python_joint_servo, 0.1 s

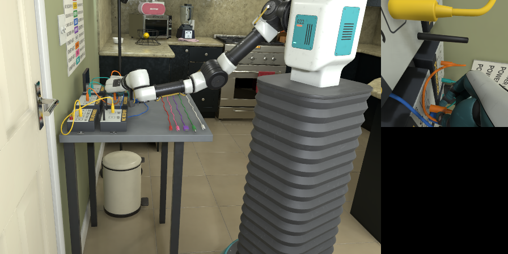R joints 27 28 49 -43 -56 25, 473 -658 923, -35 -74 -58, 86 -50 11, 0, tips 13 37 124, 17 58 125, 6 45 63, -10 43 56, -22 42 51. Torso joints 415. Base. Camera 1059 762 1338, -55 -76 -34, -82 56 6
arm.servo_j([0.470, 0.493, 0.860, -0.758, -0.973, 0.433])
arm.gripper.move(0.000)
arm.move_thumb(0.013, 0.037, 0.124)
arm.move_index(0.017, 0.058, 0.125)
arm.move_middle(0.006, 0.045, 0.063)
arm.move_ring(-0.010, 0.043, 0.056)
arm.move_little(-0.022, 0.042, 0.051)
torso.move(0.415)
base.move(0.000, 0.000, 0.000)

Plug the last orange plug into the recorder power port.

arm.servo_j([0.471, 0.494, 0.860, -0.750, -0.975, 0.428])
arm.move_thumb(0.018, 0.064, 0.112)
arm.move_index(0.021, 0.031, 0.112)
arm.move_ring(-0.010, 0.042, 0.056)
